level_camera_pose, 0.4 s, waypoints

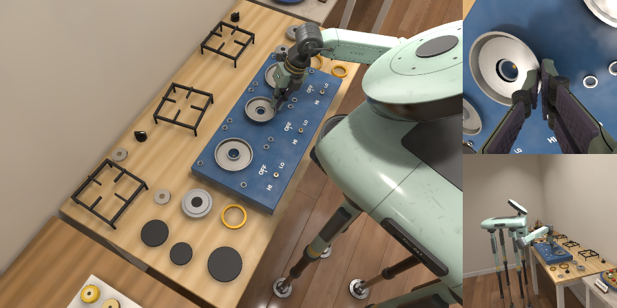R 138 881 698, -26 96 -10, 91 28 32, 3. Base. Camera 983, 0 87 50, 100 0 0
R535720425474596490591528532003 B500500500

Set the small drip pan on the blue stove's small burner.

R535723424474596490591528532000
